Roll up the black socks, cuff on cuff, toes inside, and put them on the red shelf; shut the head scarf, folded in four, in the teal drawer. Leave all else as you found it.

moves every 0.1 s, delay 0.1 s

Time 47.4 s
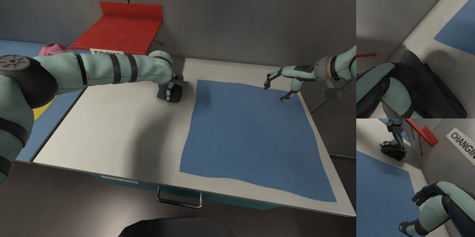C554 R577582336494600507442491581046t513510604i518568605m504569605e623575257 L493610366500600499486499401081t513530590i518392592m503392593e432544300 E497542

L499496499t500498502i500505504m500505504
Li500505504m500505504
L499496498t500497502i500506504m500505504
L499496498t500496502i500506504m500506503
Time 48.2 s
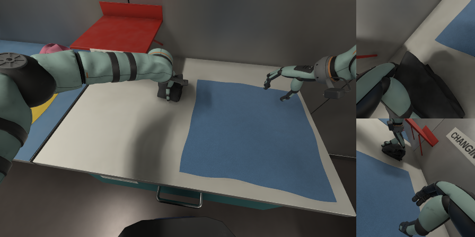C554 R577582336494600507442491581046t513510604i518568605m504569605e623575257 L493608366500600499486499401081t513522597i518405602m503405603e432543300 E497542

L500497498t500495503i500507503m500506502
L500497499t500496502m500506501
Lt500496502i500505500m500506500
L499498499t500494503i500504500m500505500
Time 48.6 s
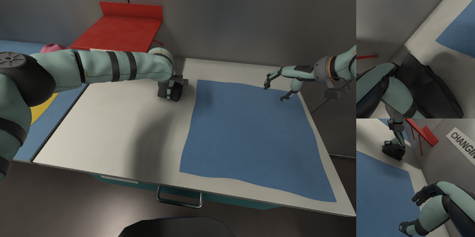C554 R577582336494600507442491581046t513510604i518568605m504569605e623575257 L493608366500600500486500401081t513517600i518414605m503411605e432542300 E497542

Li500504500m500505500
Lt500495502i500505500m500505500
L499498498t500494502i500505500m500505500
Lt500495502i500505500m500505500
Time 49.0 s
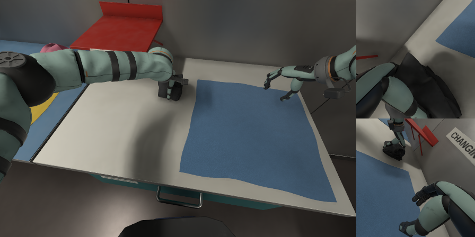C554 R577582336494600507442491581046t513510604i518568605m504569605e623575257 L493607366500600499486499401081t512512603i518419605m503417605e432542300 E497542

L499498499t500495501i500505500m500505500
Lt500492501i500505500m500505500
Lt500495501i500505500m500505500
Lt500496500i500505500m500505500
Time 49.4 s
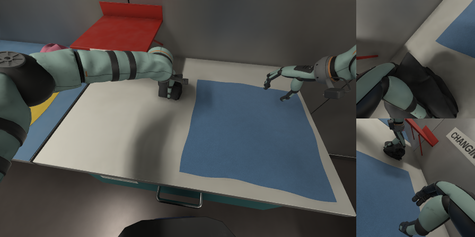C554 R577582336494600507442491581046t513510604i518568605m504569605e623575257 L493607366500600499486499401072t512508604i518424605m503422605e432542300 E497542

Lt500497499i500505500m500505500
Lt500496500i500505500m500505500
Lt500495500i500505500m500505500
Lt500494500i500505500m500505500
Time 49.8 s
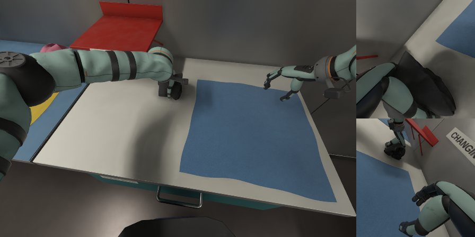C554 R577582336494600507442491581046t513510604i518568605m504569605e623575257 L493607366500600499486499401059t513502604i518431605m503429605e432542300 E497542

Li500505500m500505500
Lt500495500i500505500m500505500
L499499499t500494500i500505500m500505500
Lt500494500i500505500m500505500
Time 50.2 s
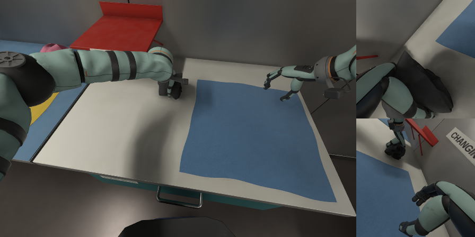C554 R577582336494600507442491581046t513510604i518568605m504569605e623575257 L493607366500600499486499401049t513497604i517436605m503434605e432542300 E497542

Lt500494500i500505500m500505500
Lt500494500i500505500m500505500
Lt500494500i500506500m500505500
Lt500494500i500506500m500505500
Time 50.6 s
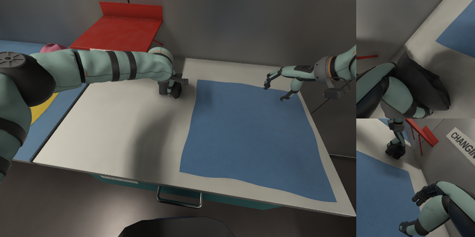C554 R577582336494600507442491581046t513510604i518568605m504569605e623575257 L493607366500600499486499401040t512492604i517440605m504439605e432542300 E497542

Lt500494500i500506500m500505500
Lt500494500i500507500m500505500
L499499498t500494500i500507500m500505500
Lt500494500i500508499m500505500
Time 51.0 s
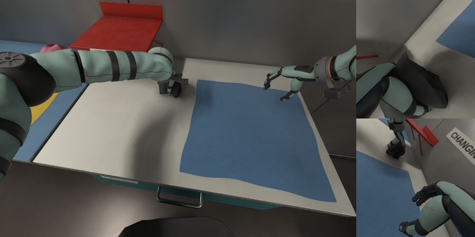C554 R577582336494600507442491581046t513510604i518568605m504569605e623575257 L493607366500600500486500401029t512487605i518446606m504445605e432542300 E497542

L498499498t500494500i500509499m500506500
Lt501493500i500508499m500506500
Lt501495499i500508499m500506499
Lt501498499i500505499m500507499
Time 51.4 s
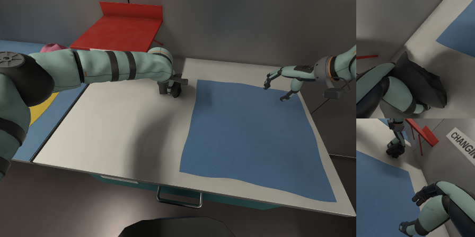C554 R577582336494600507442491581046t513510604i518568605m504569605e623575257 L493607366500600500486500401020t512484605i518452606m504451606e431542300 E497542

Li500502499m500507499
hold
L499496498t500496500m500506499
L499491498t500494500i499504499m500502499
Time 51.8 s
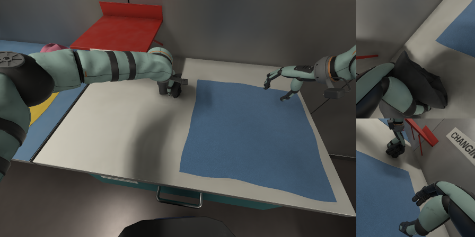C554 R577582336494600507442491581046t513510604i518568605m504569605e623575257 L493607366500600500486500401019t513486604i518453606m503456606e431542300 E497542

L499484499t501488499i499508498m500503498e502490500
L500477499t501482497i499511496m501505497
L499473499501500500500t501481496i499512496m501506497
L499472498m501507497
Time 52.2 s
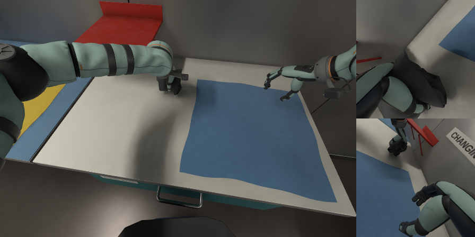C554 R577582336494600507442491581046t513510604i518568605m504569605e623575257 L493603366500600500486500401015t513484605i517455606m503457606e431538300 E497542

L499466497503500500500i499510496m500507497
L498455497504500499500t502483496i499511496
L498447497505500499500m500507497
L497444499505500499500
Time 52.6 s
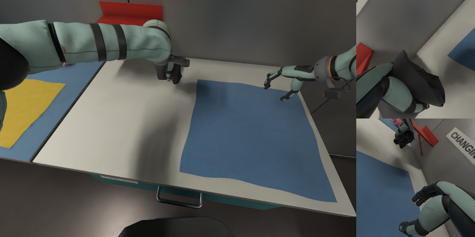C554 R577582336494600507442491581046t513510604i518568605m504569605e623575257 L493586366501600504486504401012t512482604i517457605m504458606e428530298 E497542

L494443502506499499500t502482496i501512495m500508496e498474493
L491443505506497500500e501473492
L488444509506496500500
L486447511506496499500t502480496m502509497
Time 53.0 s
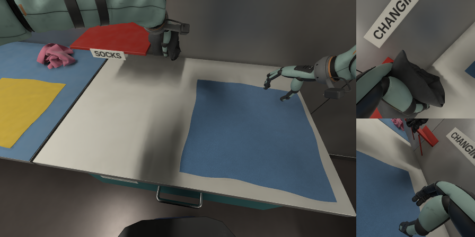C554 R577582336494600507442491581046t513510604i518568605m504569605e623575257 L491562367501599513488513402011t512483605i519459605m502458606e426518295 E497542

L479458518505496499500
L470473529504497500500
L462486537
L457493541
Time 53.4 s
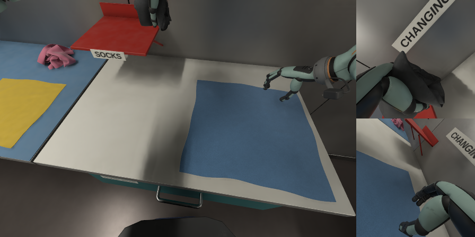C554 R577582336494600507442491581046t513510604i518568605m504569605e623575258 L484545375501598519493519402011t512482605i521459605m505459607e426514293 E497542

L456498540
L457502537m498508495
L458508531
L460516521
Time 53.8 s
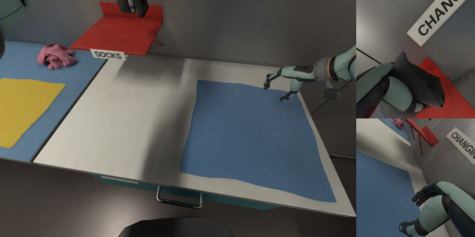C554 R577582336494600507442491581046t513510604i518568605m504569605e623575257 L464543395502598519493519402011t512482605i521459605m505459607e432521297 E497542

L467520510i495511496
L478522498
L487522489
L491523483499500500500i500512495e462504494
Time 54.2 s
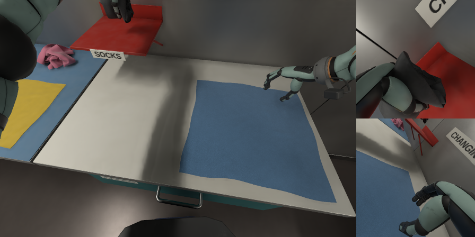C554 R577582336494600507442491581046t513510604i518568605m504569605e623575257 L450552401501598520493520402011t511482605i516458605m502459607e432527298 E497542

L494523481496500500500e474503493
L496520482495500500500
L498514486496500500500t503479495
L499508491t503484497i496505498m501502498
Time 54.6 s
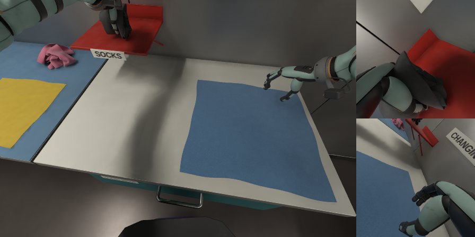C554 R577582336494600507442491581046t513510604i518568605m504569605e623575257 L447562394500599516494516401011t511483605i521460605m502459607e418528295 E497542

L499502495499500499500t502506501i498485503m500479502
Lt500528497i498459501m500453498
Lt501536493i501448494m499447493
Lt500533491i498447486m502462492
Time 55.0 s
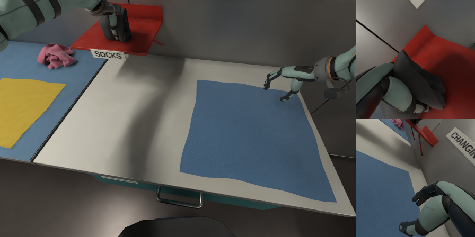C554 R577582336494600507442491581046t513510604i518568605m504569605e623575257 L447564392501599514494514401032t511489606i520447608m501441609e416529295 E497542

Lt501522490i497471488m503483494
Lt501508496i498489494m502492496
Lt501501500
Li500501501
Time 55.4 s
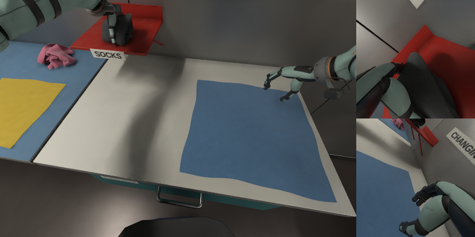C554 R577582336494600507442491581046t513510604i518568605m504569605e623575257 L447564392501599514494514401081t512523596i518400597m503404601e416529295 E497542

hold
L499499498t500499500
hold
L499498498
L499497498
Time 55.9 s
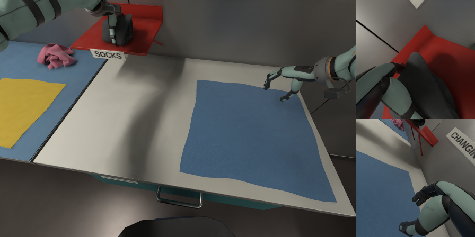C554 R577582336494600507442491581046t513510604i518568605m504569605e623575257 L447564392501599514494514401081t513521598i518401598m503401599e415529295 E497542

L499495499
L499492499
L501485495
L503477490502500500500
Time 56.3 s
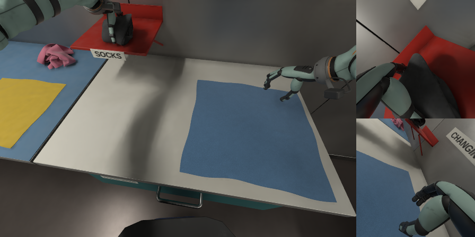C554 R577582336494600507442491581046t513510604i518568605m504569605e623575257 L447563392501599514494514401081t513521598i518401598m503400599e416528295 E497542

L505472486503500500500
L505469484503500500500
L505468485503500500500
L505470486503500500500
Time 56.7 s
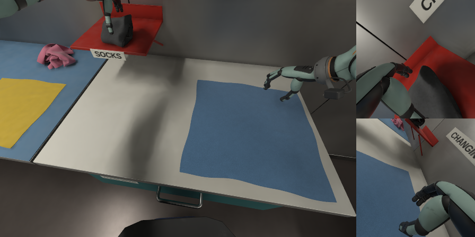C554 R577582336494600507442491581046t513510604i518568605m504569605e623575257 L449553389501599517494517402081t513521598i518401598m503400599e412522292 E497542

L504478489
L501489494
hold
hold
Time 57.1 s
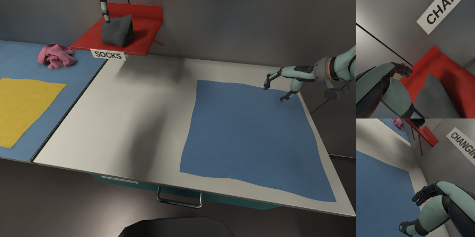C554 R577582336494600507442491581046t513510604i518568605m504569605e623575257 L451543384501598520494520402081t513521598i518401598m503400599e411518290 E497542

R499500502500498499500 L507501488500504500500t500498502i500502502m500502502
R498502505500496499500 L517502474500508500500t500492505i500508505m500507505
R497504509501494498500 L526504460499511501500t500489506i500512507m500511506e484495489
R497505512502493498500 L534506450499514502500i500514505m500512504e485491487
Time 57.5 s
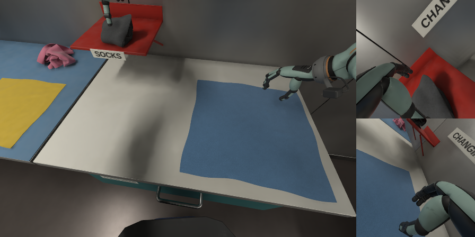C554 R577583337495600507440491579046t513510604i518568605m504569605e622575259 L454543381501598520490520403081t513520598i518401599m503401600e407518288 E497542

R498506513502493498500 L538507445498515502500t500489503i500513503m500512502e488493489
R498507513501493497500 L538509444498516502500t500488502i500509501m500511501
R497505513501493497500 L539509446498517502500i500510500m500513500
R497506512502493498500 L540512447497517501500t500496500i500512500m500512500
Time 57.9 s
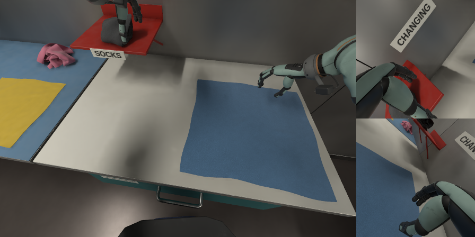C554 R576586344497600508431492572046t513510604i518568605m504569605e618577264 L471547357502598519467519408075t513506604i518419605m503417605e401514282 E497542

R498505510502494498500 L543519451497517502500t500498500i500506500m500511500
R498504508501495498500 L546525454498518502500t500493500i500506500m500505500
R498503508501495498500 L548528456498519502500t500494500i500501500m501500500
R498503507501496499500 L548529457497519502500i500505500m501500500
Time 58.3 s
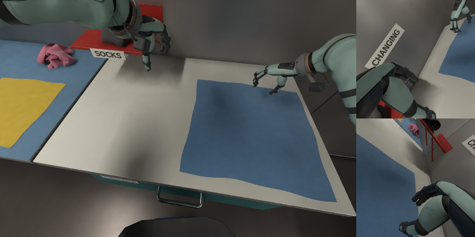C554 R576589349499600509424493565046t513510604i518568605m504569605e615578269 L490555335503599517444516419058t513499605i517428605m503430605e404514285 E497542

R498502507501496499500 L547529457498519502500t500500499i500502500m500502500
R498502507501496499500 L547529457498519502500t500496500
R498503507501496498500 L547529457498519502500
R498503507501495498500 L547529457498519502500i500502500e542515516
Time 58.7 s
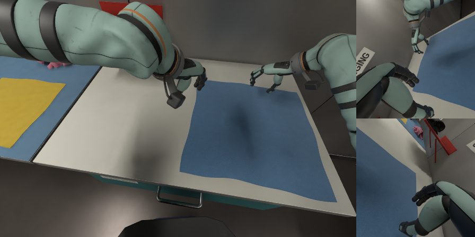C554 R575591352500599510420494559046t513510604i518568605m504569605e612579272 L510568317504599513423511437051t513495604i517432605m504431605e417519292 E497542

R497503507501495499500 L547529457498519501500t500492500i500506500m500503500
R498503508501496499500 L547529457498519501500t500499500i500501500m500501500
R497505510501494498500 L545530460499520502500t500499500i500498500m500499500
R497506514502492497500 L543529465499522502500t500502500
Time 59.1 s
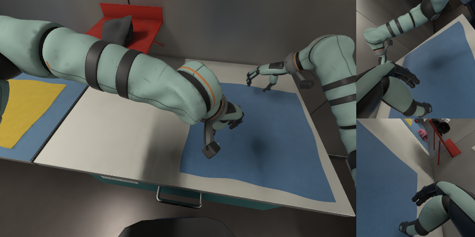C554 R575594357501599511416495553046t513510604i518568605m504569605e609579276 L531582299503600509408506462042t513488605i517435605m503433605e436527299 E497542

R496509519502490497500 L541528469498525502500
R496510521502488496500 L538527474498525502500
R496508518502490496500 L530522480498521502500
R496505512502493497500 L521515486499516501500
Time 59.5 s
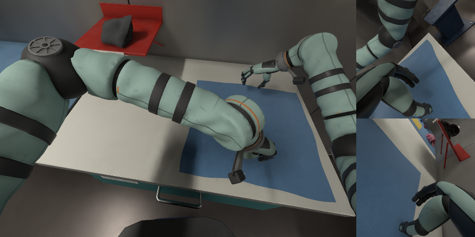C554 R574599365504599514408498540046t513510604i518568605m504569605e601578284 L549595285501600506400501496046t513490605i517432605m503431605e455537299 E497542

R498501506 L510507492500509500500
R499499501501499499500
L499499499500500499500
R499498498
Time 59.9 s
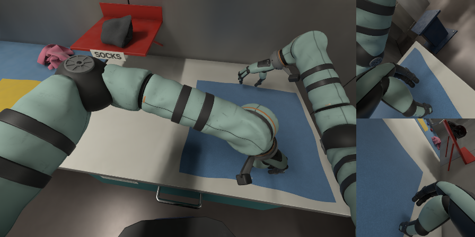C554 R573601369505599515406500533046t513510604i518568605m504569605e597576287 L555600281500600505401500512046t513490605i517432605m503431605e462542298 E497542

R499501499 L499500499
R499511502496500502500 L498512499
R500521505492501503500 L497523499
R499519503 L498519499
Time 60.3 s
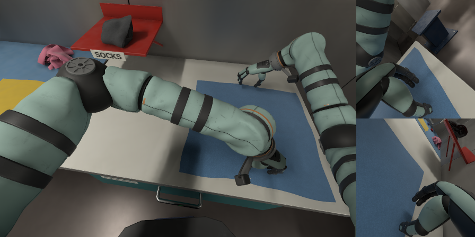C554 R573603369504599513406499533046t513510604i518568605m504569605e596576288 L555603282501600505401500511046t513490605i517432605m503431605e461544298 E497542

R499509500499500500500 L499510499
R500504498
L499501499
Ri501501500
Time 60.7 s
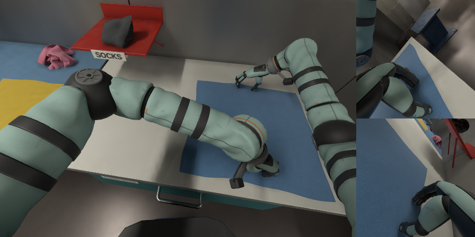C554 R573608371502600509406499534046t512510604i517568605m504569605e594576290 L555608282501600505401500511046t512490605i517432605m503431605e462548298 E497542

Rt500502500i501497500m500497500 Lt501497500i501503500m500503500
Rt500505500i501495500m500495500 Lt501494500i501505500m500505500
Rm500495500
Rm500495500 Li500505500m500505500
R500504498t500504500i500495500m500495500 Lt501495500i500505500m500505500
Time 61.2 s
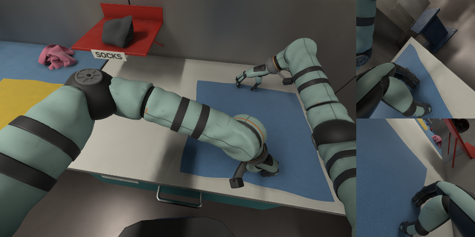C554 R573608371502600509406499534043t513511604i518567605m504566605e593576291 L555608282501600505401500511042t512489605i518434605m503434605e462548298 E497542

Rt500504500m500495500 Lm500505500
Rt500504500i500495500m500495500 Lt501495500i500504500m500505500
Rt500505500m500495500 Li500504500m500505500
Ri500495500m500495500 Lt500495500i500504500m500505500
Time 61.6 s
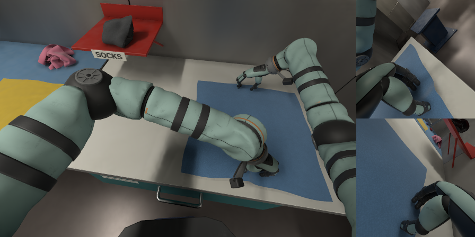C554 R573608371502600509406499534036t512514604i517565605m504559605e594576291 L555608282501600505401500511033t512486605i517438605m503441605e462548298 E497542

Rt500505500m500495500 Lt500495500i500504500m500505500
Ri500495500m500495500 Lt500494500i500504500m500505500
Rt500505500m500495500 Lt501494500i500504500m500505500
Rt500505500i500495500m500495500 Lt501494500i500505500m500505500
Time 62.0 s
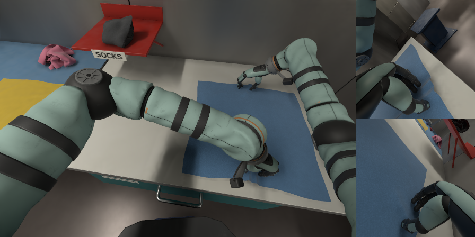C554 R573608371502600509406499534030t512516605i517563605m504553605e594576291 L555608282501600505401500511025t512482605i517442605m503446605e462548298 E497542

Rt500505500m500495500 Lt501494500m500505500
Rt500506500i500495500m500495500 Lt501493500i501505500m500505500
Rt500506500i500495500m500495500 Lt501494500i501505500m500505500
Rt500506500i500495500m500495500 Lt501494500i500506500m500505500
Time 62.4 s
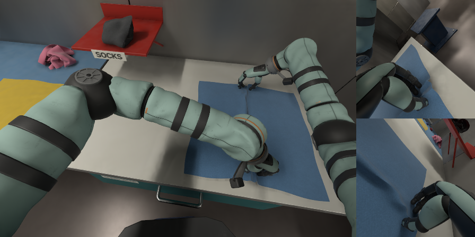C554 R573608371502600509406499534024t513518605i517561605m504548605e594576291 L555608282501600505401500511017t512478605i517445605m503451605e462548298 E497542

Rt500507500i500495500m500494500 Lt500494500i500506500m500505500
Rt500507500i501495500m500494500 Lt500494500i500506500m500506500
Rt500508499i501495500m500495499 L499502500t500493500i500507500m500506500
Rt500510499i500494500 Lt500492499i500507499
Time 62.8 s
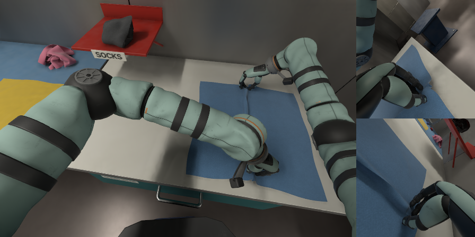C554 R573608371503600509406500534016t513521605i517556605m504542606e593576291 L555608282501600505401500511006t512472605i518450606m503457606e462548298 E497542

Rt500510499i500494500 Lt501491499i500505499
Rt500508499i500494500m500499500 Lt502483494i499512495m501507496
Rt499508499i500494500 Lt504470486i498520491m501511493
Rt499508499i500494500 Lt506461478i497527486m502515491
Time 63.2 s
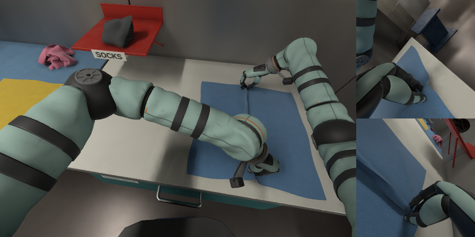C554 R573608371503600509406500534004t513528605i518549606m504539605e594576291 L555608282501600505401501511001t512470606i518454606m503459607e462548298 E497542

Ri500494499
Rt499504499i500493498 Lt505463479m501512493
Li497523487
Rt501516494i499490496m501494497
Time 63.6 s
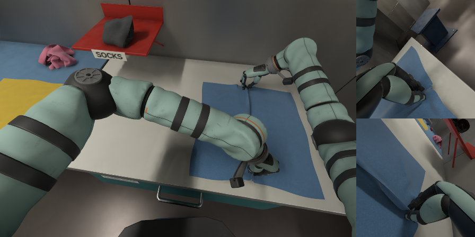C554 R573608371503600509406499534000t513531605i518544606m503540606e594576291 L555608282501600505401500511000t513468605i518457606m504464604e462548298 E497542

Rt502528487i498483492m501490494
R501504499t504537479i497477487m501486491
R500500499t504536480 L500499500
R500495499501500500500m501487492 L500494500
R500487498503500499500 L500486500
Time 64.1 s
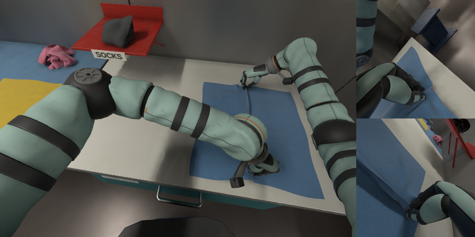C554 R573608371503600509406500534000t514533605i518543606m504540606e594576291 L555608282501600505401500511000t513468605i518457606m503464604e462547298 E497542

R499479497505500498500 L499479498
R498484497504500498500 L498485497
Ri497476487 L498494498
R499498499
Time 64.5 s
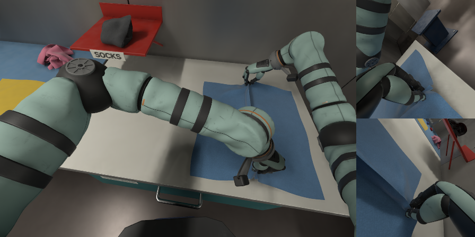C554 R573602370505599513406500534000t515534604i518544606m503539606e596575288 L555602281501600505401500511000t513468605i518457606m503464604e461543298 E497542

hold
hold
R499498498501500500500m501487492
hold
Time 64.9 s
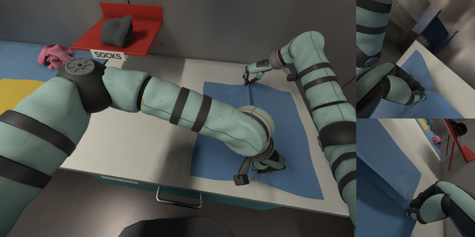C554 R573602370505599514406500534000t515534604i518544606m504539606e596575288 L555601282501600505401500511000t513468605i518457606m503464604e461543298 E497542

R500492497 L500493498
R502483496502500499500 L502483497500500499500
R506470494504500498500 L505470496500500498500
R509457491506500497500e511489498 L509457494500500498500
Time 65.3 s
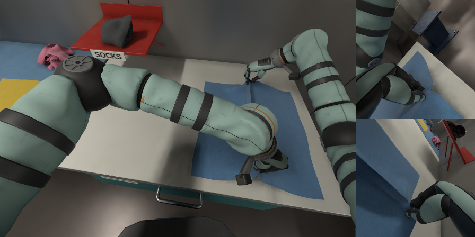C554 R574599370506599516406500534000t515534604i518544606m504538606e597575288 L555598281501600505401501511000t513468605i518457606m503464604e461541297 E497542

R510449490506500496500 L511450492500500497500
R511448490505500496500 L511448492499500496500
R511449491503500497500 L511450493499500496500
R512452492501500498500 L511453493500500497500
